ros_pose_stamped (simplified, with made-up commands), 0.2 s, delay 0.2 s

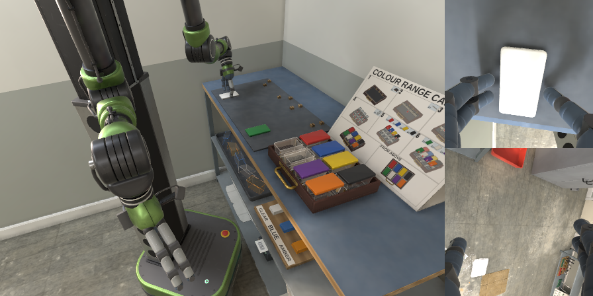R 294 -426 174, 46 -31 -83, 69 -46 56, 126, tips 0 -75 146, 12 74 147, -12 74 147. L 67 593 36, -5 7 -100, 60 -79 -9, 60, tips 0 39 146, 12 -38 147, -12 -38 147. Base. Camera 513 -628 643, -31 73 -60, 94 33 -9
right_pose: {position: {x: 0.2937, y: -0.4260, z: 0.1741}, orientation: {x: 0.845, y: 0.448, z: 0.135, w: 0.258}}
right_gripper: {position: 0.1261}
right_thumb: {thumb_x: 0.0000, thumb_y: -0.0749, thumb_z: 0.1456}
right_index: {index_x: 0.0115, index_y: 0.0737, index_z: 0.1467}
right_middle: {middle_x: -0.0115, middle_y: 0.0737, middle_z: 0.1467}
left_pose: {position: {x: 0.0666, y: 0.5930, z: 0.0356}, orientation: {x: -0.947, y: -0.319, z: 0.015, w: 0.041}}
left_gripper: {position: 0.0597}
left_thumb: {thumb_x: 0.0000, thumb_y: 0.0391, thumb_z: 0.1456}
left_index: {index_x: 0.0115, index_y: -0.0377, index_z: 0.1466}
left_middle: {middle_x: -0.0115, middle_y: -0.0379, middle_z: 0.1465}
base: {forward: 0.0000, left: 0.0000, turn_left: 0.000}

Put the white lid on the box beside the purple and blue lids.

right_pose: {position: {x: 0.2936, y: -0.4259, z: 0.1741}, orientation: {x: 0.845, y: 0.448, z: 0.135, w: 0.257}}
right_index: {index_x: 0.0115, index_y: 0.0736, index_z: 0.1468}
right_middle: {middle_x: -0.0115, middle_y: 0.0736, middle_z: 0.1468}
left_pose: {position: {x: 0.0670, y: 0.5932, z: 0.0233}, orientation: {x: -0.948, y: -0.319, z: 0.001, w: 0.000}}
left_gripper: {position: 0.0602}
left_thumb: {thumb_x: 0.0000, thumb_y: 0.0395, thumb_z: 0.1453}
left_middle: {middle_x: -0.0115, middle_y: -0.0380, middle_z: 0.1464}
